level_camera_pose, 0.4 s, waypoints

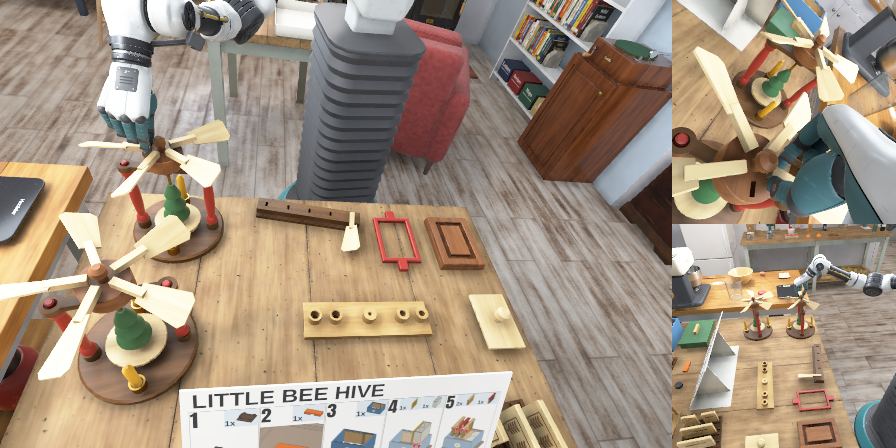R -281 462 560, -3 100 0, 7 0 -100, 1, tips 15 34 124, 16 55 126, 7 45 63, -10 43 56, -22 42 51. Base. Camera 714, 12 74 66, 99 -17 0
R430615390497600500507500400001t500500500i500500500m500500500r500500500l500500500 B500500500

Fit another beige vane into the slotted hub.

R430616390502600499507499400000t503516494i503483493m500500501l501499500
